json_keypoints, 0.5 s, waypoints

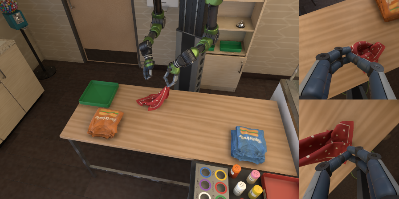R 411 -46 189, 28 3 -96, -30 -95 -12, 0, tips 0 -3 143, 12 3 146, -12 3 146. L 441 177 262, 48 2 -87, 3 -100 0, 0, tips 0 1 139, 12 -4 145, -12 0 143. Base. Camera 1245 771 1190, -49 -48 -73, -65 76 -6
{"right": {"points": [377.3, -49.9, 304.4, 413.7, -36.4, 190.4, 407.7, -55.3, 188.0], "thumb": [0.0, -3.1, 143.1], "index": [11.5, 3.4, 145.9], "middle": [-11.5, 3.3, 145.9]}, "left": {"points": [383.3, 174.9, 366.9, 441.7, 166.7, 261.9, 441.2, 186.7, 262.0], "thumb": [0.0, 1.1, 139.4], "index": [11.5, -3.9, 144.6], "middle": [-11.5, -0.2, 142.7]}, "base": [0.0, 0.0, 0.000]}

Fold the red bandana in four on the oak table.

{"right": {"points": [391.7, -78.5, 304.7, 426.7, -65.4, 190.2, 420.5, -84.2, 187.9], "thumb": [0.0, -6.1, 143.1], "index": [11.5, 4.2, 145.8], "middle": [-11.5, 3.8, 145.9]}, "left": {"points": [398.0, 146.4, 367.0, 455.8, 137.5, 261.8, 455.3, 157.5, 261.7], "thumb": [0.0, -16.6, 128.4], "index": [11.5, 14.8, 133.9], "middle": [-11.5, 13.4, 134.2]}, "base": [-10.5, 22.0, 0.007]}
